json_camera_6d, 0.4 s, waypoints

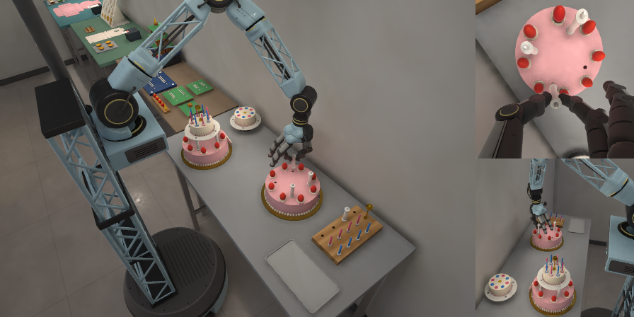R 239 -7 1293, 0 74 67, -100 6 -7, 9, tips 0 -17 175, 30 97 176, 0 16 177, -30 94 176. Camera 1075, -8 -72 -69
{"arm": {"position": [0.239, -0.007, 1.293], "rotation": [0.094, 0.665, -0.741, -0.996, 0.061, -0.072], "gripper": 0.009, "thumb": [0.000, -0.017, 0.175], "index": [0.030, 0.097, 0.176], "middle": [0.000, 0.016, 0.177], "ring": [-0.030, 0.094, 0.176]}}

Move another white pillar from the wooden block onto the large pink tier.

{"arm": {"position": [0.240, 0.001, 1.301], "rotation": [0.093, 0.664, -0.742, -0.996, 0.061, -0.071], "gripper": 0.000, "thumb": [0.000, -0.006, 0.171], "index": [0.030, 0.097, 0.176], "middle": [0.000, 0.000, 0.171], "ring": [-0.030, 0.094, 0.176]}}
